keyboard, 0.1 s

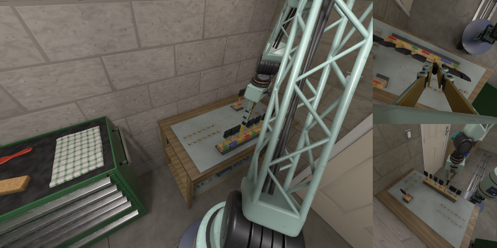R 386 601 674, 0 100 0, -72 0 -70, 16. Base. Camera 860, 0 70 72, 100 0 0

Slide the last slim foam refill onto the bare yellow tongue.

> f2 x16
